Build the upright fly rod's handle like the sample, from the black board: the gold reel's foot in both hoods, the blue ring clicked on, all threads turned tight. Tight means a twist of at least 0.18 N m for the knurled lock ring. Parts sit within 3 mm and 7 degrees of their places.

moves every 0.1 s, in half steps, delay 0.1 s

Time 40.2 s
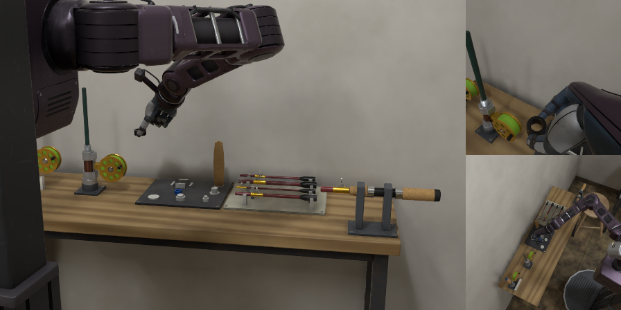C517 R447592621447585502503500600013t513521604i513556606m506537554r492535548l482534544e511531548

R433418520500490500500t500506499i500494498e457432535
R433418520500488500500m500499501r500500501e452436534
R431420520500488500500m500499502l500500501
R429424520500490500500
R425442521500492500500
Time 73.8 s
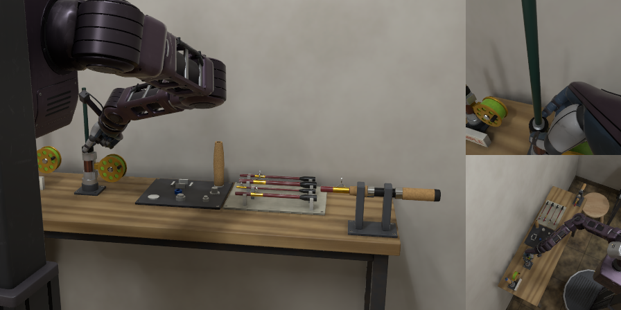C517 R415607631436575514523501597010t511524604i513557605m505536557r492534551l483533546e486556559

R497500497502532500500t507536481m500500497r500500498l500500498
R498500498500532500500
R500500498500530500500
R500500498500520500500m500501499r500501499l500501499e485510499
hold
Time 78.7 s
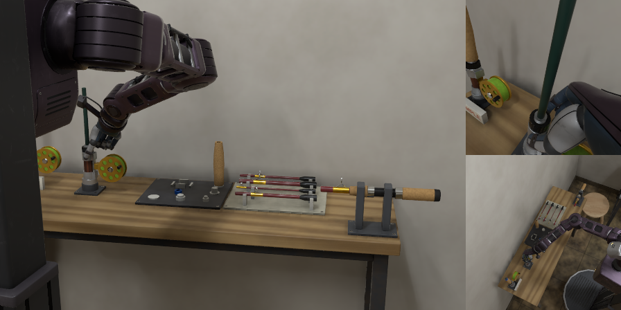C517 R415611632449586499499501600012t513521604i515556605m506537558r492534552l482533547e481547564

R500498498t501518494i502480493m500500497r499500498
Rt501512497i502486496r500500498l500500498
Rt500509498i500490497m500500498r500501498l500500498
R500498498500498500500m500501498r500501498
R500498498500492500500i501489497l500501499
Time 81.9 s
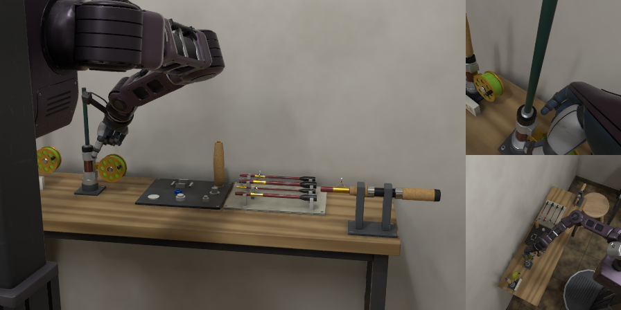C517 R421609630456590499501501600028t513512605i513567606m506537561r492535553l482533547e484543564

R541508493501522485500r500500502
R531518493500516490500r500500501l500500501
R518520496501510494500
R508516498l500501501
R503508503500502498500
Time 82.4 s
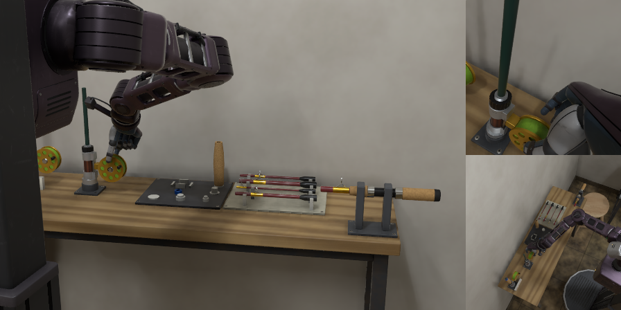C517 R430612629465594506516500599027t513512605i513567606m506536563r492534555l482532549e488546561

R499502506
R497500507
R499498504
hold
hold
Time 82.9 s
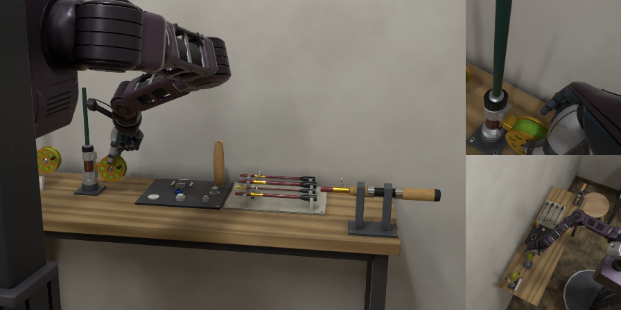C517 R430613631466594505517500599028t513511605i513567606m506536563r492534555l482533550e487547562

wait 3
R496500501t500501500
hold
Rt500502499
R498498498
hold
hold
Rt500502500
R498500502
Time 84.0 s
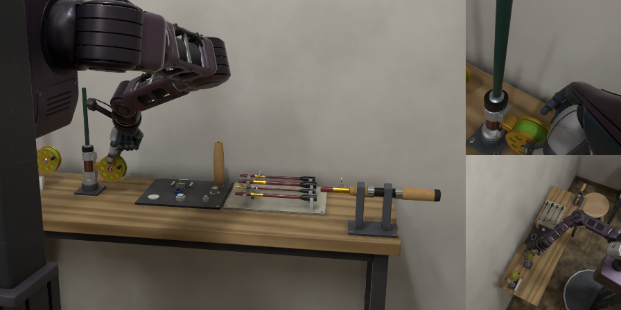C517 R430613631466594505517500599028t512511604i513567606m506536563r492534555l482533550e487547562

R499500504
R499498504t501503500
R499498504t501504500
Rt501505500
hold
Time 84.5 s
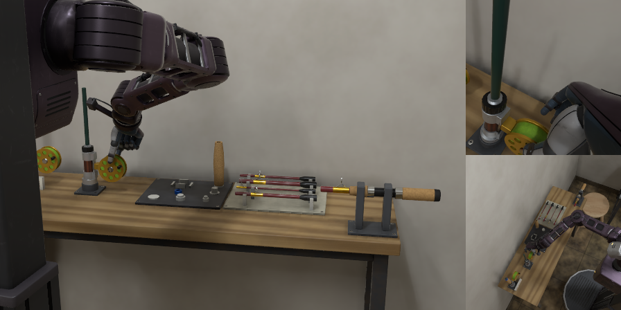C517 R430613632466594505517500599030t512509604i513567606m506536563r492534555l482533550e487546562

Rt501507500
hold
Rt501508500
R499500504
Rt501508500
R499500506t501509500
R499500506
R499500506t502511500
Rt502510499
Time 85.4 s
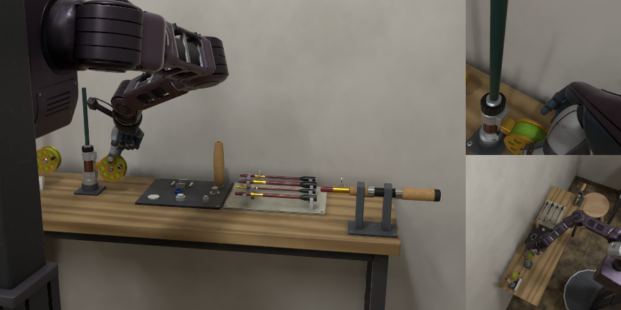C517 R430612632466594505517500599029t512510605i513567606m506536563r492534555l482533550e486546562

hold
Rt502511499
hold
R498498498t501506499i500496499
R495494489t501511498i501489498m500500498r500500499l500500499
R491486486501498506500t502518497i502483497m500500497r500500497l500500498
R481476488502492516500t502520496i502483496l501500498
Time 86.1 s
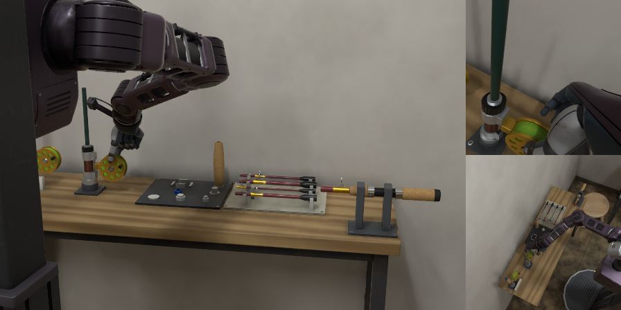C517 R430612631466594505517500599024t512513604i513562605m506536562r492534555l482533550e487546562

R472472494502488526500t500498501i499507501m499500502r500500501l500500501
R466476502503484532500t500492501i498514502
R460486505502484534500t499488502i498514502m500500502e496500501
R458494506502484536500i499505501r500500501e485498507
R460498505502486528500t500499500e481498508
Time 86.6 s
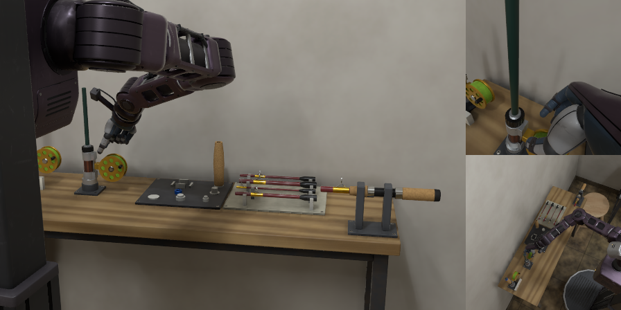C517 R423607630446584502506501600022t513515604i513564605m505536562r492534555l482533550e489546561

R464500502502492518500e479506509
R471498500e486508503
R485500497e492506502
hold
hold
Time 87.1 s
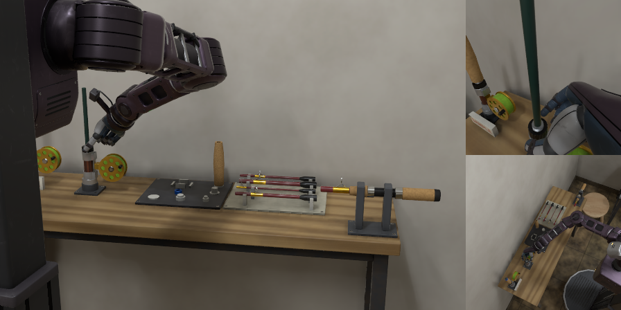C517 R415606631434575499499501600024t513514604i512565606m505536562r492534555l482533550e485547563

hold
R498502500t500505500i500493500
R497504503
Rt500505500i500493499
Rt500504500i500493499
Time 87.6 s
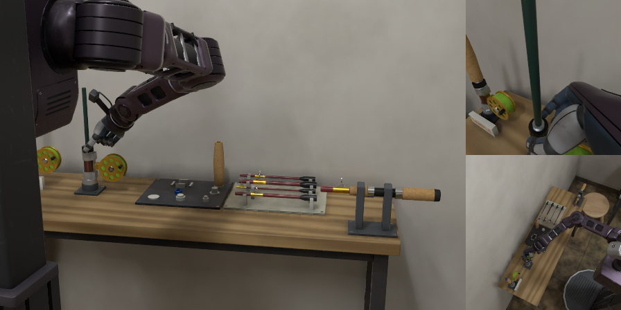C517 R415607632434575499499501600017t513518604i512559606m506536562r492534555l482533550e485547563

R500500498t500504500i501494500
Rt500506499i501494499
Rt502521493i504479492m500500498r500500498l500500498
Rt504535485i506466482m500500497
Rt505538481i507463478r500500498l501500498
R499498496500502500500t504539480i506462477m500500497r499500498l501501498
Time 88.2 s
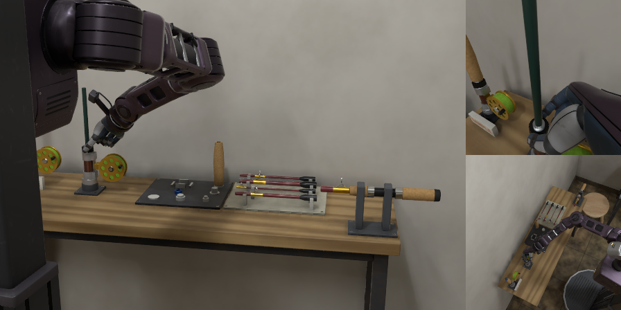C517 R414607632434575499499501600011t513522604i514555605m506536561r492534554l482533549e484547563

R499500494500512500500m500500497r499500498
R501500496500524500500i507462477r500500498l500500498
R501498496500532500500t505537481m500500497r500500498l500500498
R501498496502534500500
R501500496502536500500m500500497r500500498l500500498
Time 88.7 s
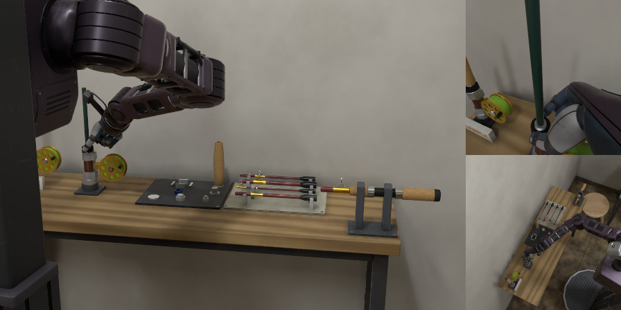C517 R414607631434575508513501599009t512524604i514556605m506536557r492534551l482533546e486557558

R503500495500536500500
R503498497500534500500
R505498497502532500500t509536481m500501499r500501498l500501499
R505498497502522500500
hold
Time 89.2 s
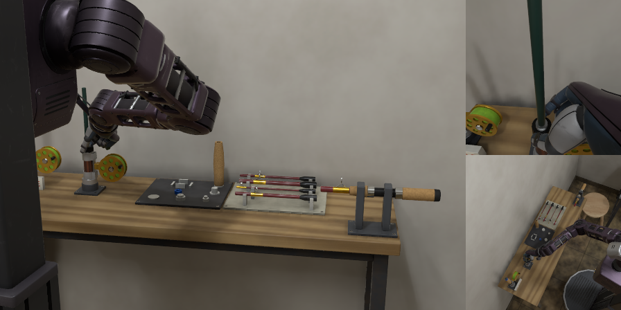C517 R414607631439575526540501592009t509524603i514556605m506537553r492534549l482534544e482568554

hold
Rt511536481r500501499l500501499
hold
R508498498500504498500t506520493i502478491
Rt499500500i500500501r500499501l500499501
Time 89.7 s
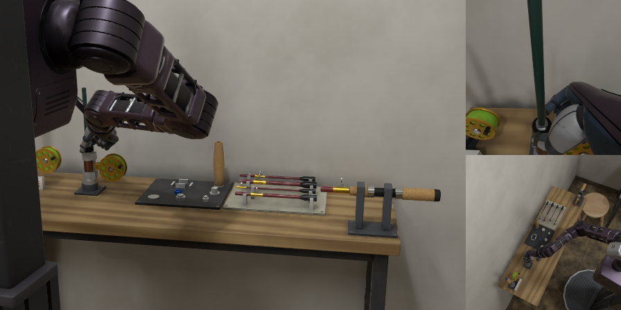C517 R414607631440575528543501590010t510524603i515556605m506537553r492536547l481535542e481569554

R507498496t498498500i500502500
R505498497502502500500t499497500i500504500
Rt500493500i500507499m500499502r500500502l500500501
R498500500t502492500i499508499m500500505r500500503l500500503
Rt503494500i498503499m500499506r500499503l501499502
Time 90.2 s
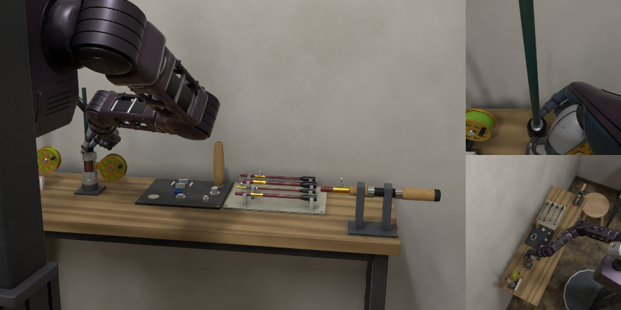C517 R415607631441575529545500589019t509518604i515562606m506537554r492535549l481534544e482569553

Rt502498500i498500500m500500505r500499505l501498503
Rm500500504l501499503
R499496496t501498500i500502500m500500503r500500503l501499502
R508484492t501498501i500502500e517486502
R522472489i500502500r500500501l500500502
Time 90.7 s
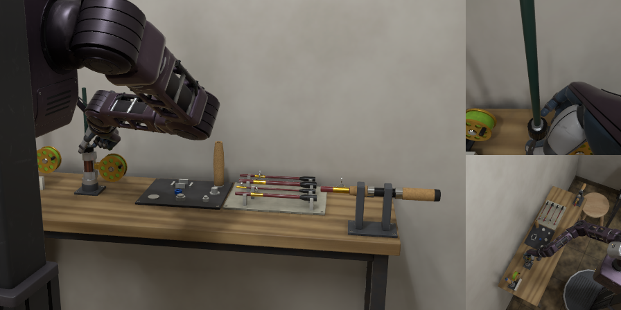C517 R415607631441575529545501589025t512513604i513565605m506536561r492534554l482533548e482569553

R544464488l500500501
R566464491500498498500l500500501
R588476498500496498500l500500501
R602488507500496498500e570464474
R609496512500496498500e566462473
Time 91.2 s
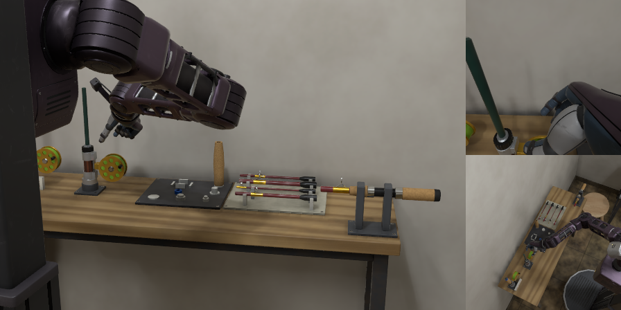C517 R431600629441576528544500590026t513512605i513566605m506536562r492534555l482532550e494563550

R609498512500496498500e560460474
R609498510498496498500
R609498510498496498500
R609498512499496496500
R609498512499496496500
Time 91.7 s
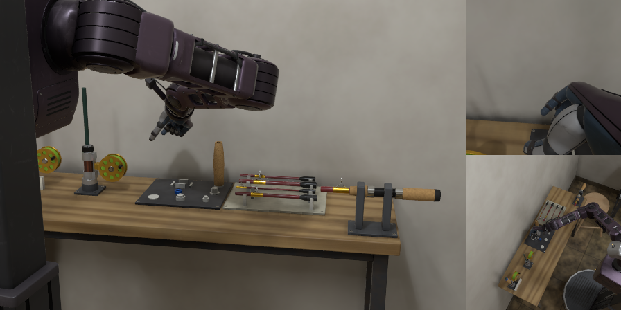C517 R460599632441577525540501591026t513512605i513566605m506536562r492534555l482532550e509553543

R609496510500496498500
R609498510500496498500
R607504512
R595512513499498496500
R559538507500498498500
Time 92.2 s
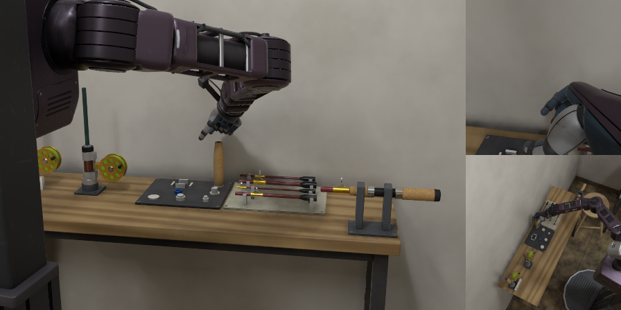C517 R488600636442578523538500593026t513512605i513566605m506536562r492534555l482532550e515544541

R521562503
R498574500
R492570502
R494556499
R496540499
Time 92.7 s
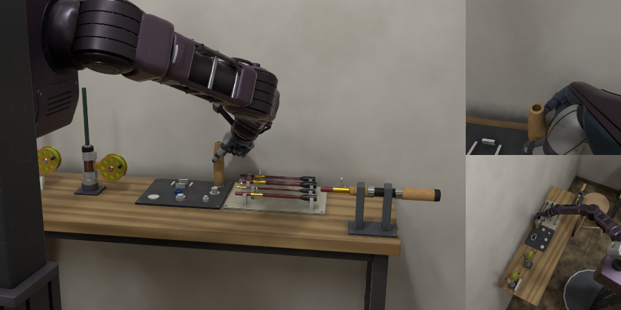C517 R493615637442578523537501593026t513512605i513566605m506536562r492534555l482532550e508557542

R498520498
R496506499
hold
hold
hold
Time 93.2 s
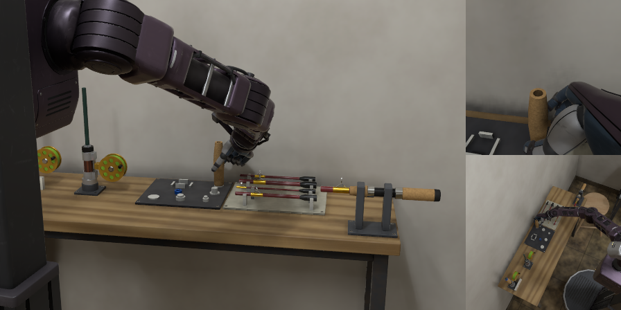C517 R493620637442578523537500593026t513512605i513566605m506536562r492534555l482532550e505561543

R498500500t500505500i500495500
R498502500
Rt500506500i500495500
Rt500506500i500495500
Ri500495500
Rt500505500i500495500
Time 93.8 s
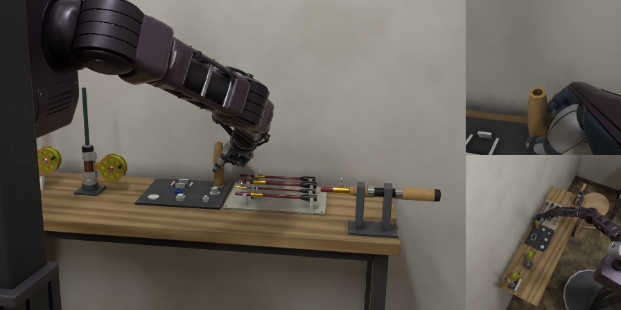C517 R493620637442579523537500593017t513518605i513560605m506536562r492534555l482532550e504561543

Rt500506500i500495500
R498498500t500501500i500499500
Rt500507498i501493498l500500499
R496496499t501513496i502487496m500500498r500500498l500500498
R498480498t501517494i502484494m500500497l501500498
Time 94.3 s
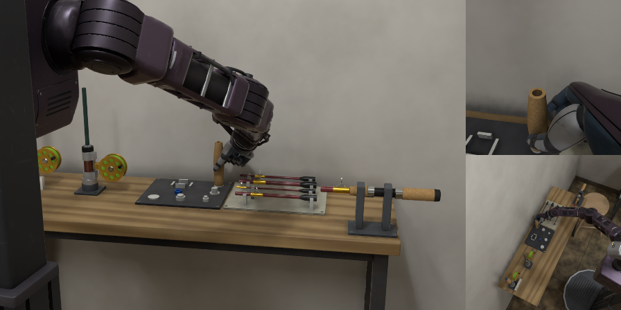C517 R493620637442579523537500593012t513521605i513557605m506536562r492534555l482532550e504561544

R498460498i502485495r500500497l501500498
R496444499t501517495i502484495m500500497l501501498e532452497
R487432499m500500497r500500498
R462424496r500500498l500500498
R433426493m500500497r500500498l500500498
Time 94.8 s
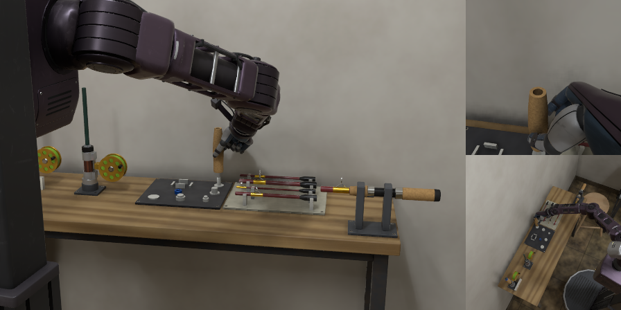C517 R492610637443579523537500593010t513523604i512555605m506537557r492534552l483533547e510553543

R416426491
R408426490498498502500m500500498r500500498l500500498
R408428490
R408426490m500501498r499501498l500501499
R408426490
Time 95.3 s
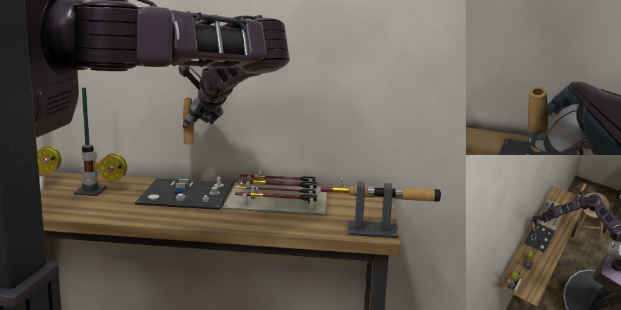C517 R473591636442579522536501593010t513523604i512556605m506537554r492533549l482533544e513536545

R406426493500500500500
R406428493e479468525
R408428492r500501499l500501499
R408426492
R408426490
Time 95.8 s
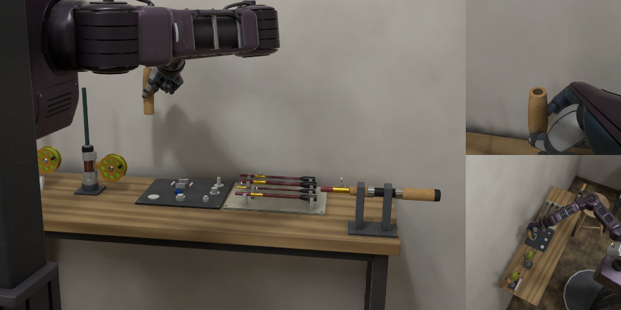C517 R450573634442578522537501593011t513523604i512556605m506538553r491535548l482534543e509530550

R408428490
R408432492e449458536
R406450493e446466535
R408468492e444478533
R424488493e451492528
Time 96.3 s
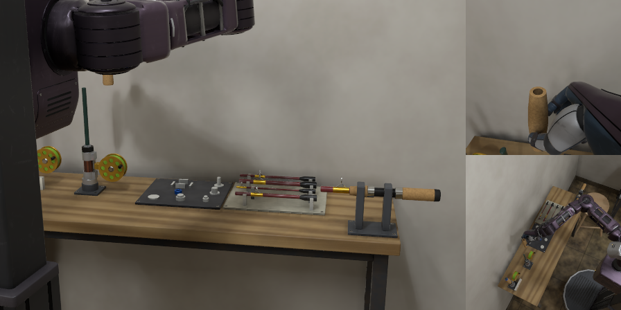C517 R427556632442578522537501593011t513523604i512556605m506538553r492535547l482535543e497520559

R447498494
R472502496
hold
hold
hold
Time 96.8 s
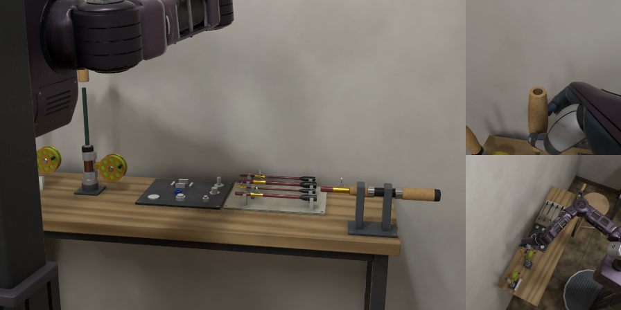C517 R415555631442579522537501593011t513523604i512556605m506538553r492535547l482535543e489520563

R498502498
R495506497
R495510497502500502500
R498512498
R498512498
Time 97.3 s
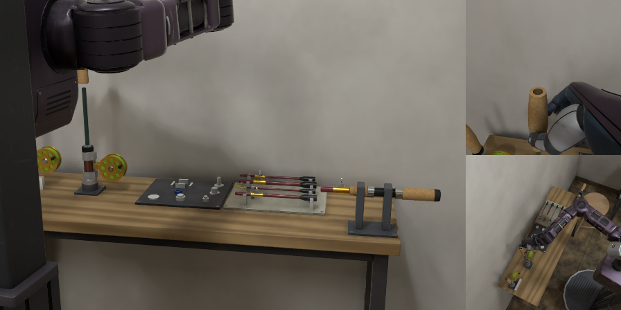C517 R415556631442578522536500593011t513523604i512556605m506538553r492535547l482535543e490521563

R498512498
R498512498
R498512498
R498510498
hold
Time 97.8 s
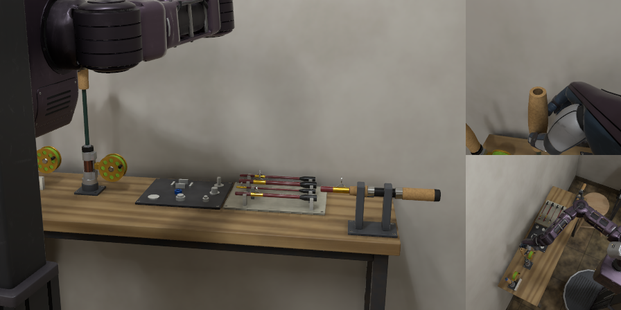C517 R415559631441578523537500593011t513523604i512556605m506538553r492535547l482535543e490523564

R498502498t500516495r500501500
hold
hold
hold
R497514497
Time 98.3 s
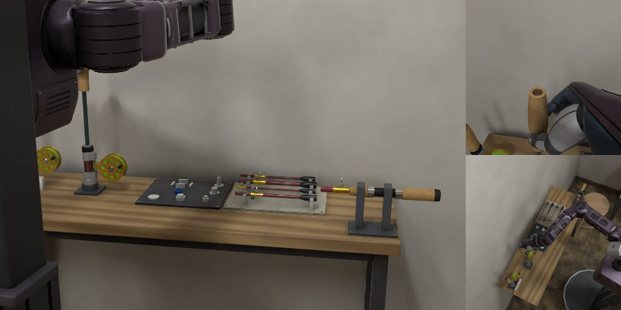C517 R415560631441578523537500593011t512523604i512556605m506538553r492536547l482535543e490524564

R497530497
R498548498
R498560498e496536501
R498570498e498540498
R500572498e494546499
